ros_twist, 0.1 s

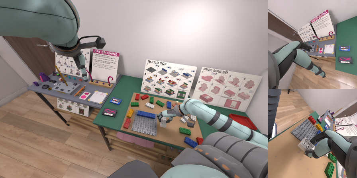R 252 -381 70, -1 0 -100, 73 69 -1, 27, tips 13 19 104, 18 58 106, 4 59 105. L 475 -43 398, 0 0 -100, -100 0 0, 81, tips 13 10 103, 18 -89 104, 3 -90 105. Base. Camera 121 -47 594, 61 -41 -67, -52 -85 5

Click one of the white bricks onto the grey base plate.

right_twist: {linear: {x: 0.112, y: 0.130, z: -0.010}, angular: {x: -0.04, y: -0.06, z: 0.13}}
right_gripper: {position: 0.013}
right_thumb: {thumb_x: 0.000, thumb_y: 0.000, thumb_z: 0.000}
right_index: {index_x: 0.000, index_y: 0.000, index_z: 0.000}
right_middle: {middle_x: 0.000, middle_y: 0.000, middle_z: 0.000}
left_twist: {linear: {x: 0.000, y: 0.000, z: 0.000}, angular: {x: 0.00, y: 0.00, z: 0.00}}
left_gripper: {position: 0.081}
left_thumb: {thumb_x: 0.000, thumb_y: 0.000, thumb_z: 0.000}
left_index: {index_x: 0.000, index_y: 0.000, index_z: 0.000}
left_middle: {middle_x: 0.000, middle_y: 0.000, middle_z: 0.000}
cmd_vel: {linear: {x: 0.000, y: 0.000}, angular: {z: 0.00}}
